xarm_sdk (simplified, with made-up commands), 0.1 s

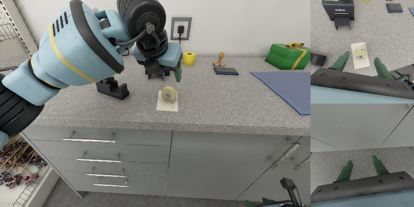R 414 -358 634, 50 8 -86, 16 -99 0, 58. L 622 -8 1029, 53 -25 -81, -42 -91 1, 75. Head 3 38. Camera 231 5 1219, 79 4 -62, 5 -100 0
right.set_servo_cartesian([413.8, -358.0, 633.5, 179.7, -30.7, 9.6])
right.set_gripper_position(449)
left.set_servo_cartesian([621.7, -7.8, 1028.6, 179.5, -35.9, -24.4])
left.set_gripper_position(576)
head.move(3.0, 38.0)

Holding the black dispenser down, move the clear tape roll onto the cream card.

finish()
